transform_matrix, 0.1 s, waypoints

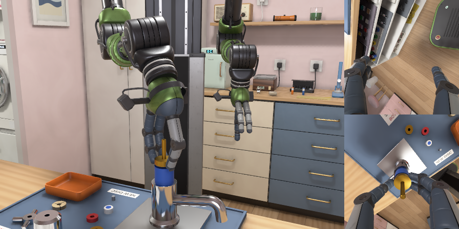R 666 6 151, 0 0 -100, -85 -52 0, 29, tips 0 -23 146, 12 23 146, -12 23 147. L 253 220 84, 44 0 -90, -90 0 -44, 126, tips 0 75 145, 12 -74 147, -12 -74 147. Base. Camera 1268 41 375, -97 -3 -22, -3 100 0
right matrix: 0.519 -0.855 0.002 0.666 -0.855 -0.519 -0.001 0.006 0.002 -0.001 -1.000 0.151; gripper: 0.029; thumb: 0.000 -0.023 0.146; index: 0.012 0.023 0.146; middle: -0.012 0.023 0.147
left matrix: 0.000 -0.898 0.439 0.253 -1.000 -0.001 -0.002 0.220 0.002 -0.439 -0.898 0.084; gripper: 0.126; thumb: 0.000 0.075 0.145; index: 0.012 -0.074 0.147; middle: -0.012 -0.074 0.147
base: 0.000 0.000 0.000

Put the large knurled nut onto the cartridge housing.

right matrix: 0.701 -0.702 -0.124 0.666 -0.713 -0.690 -0.127 0.007 0.004 0.178 -0.984 0.151; gripper: 0.037; thumb: 0.000 -0.026 0.146; index: 0.012 0.027 0.146; middle: -0.012 0.027 0.147
left matrix: 0.000 -0.898 0.439 0.254 -1.000 -0.001 -0.002 0.220 0.002 -0.439 -0.898 0.084
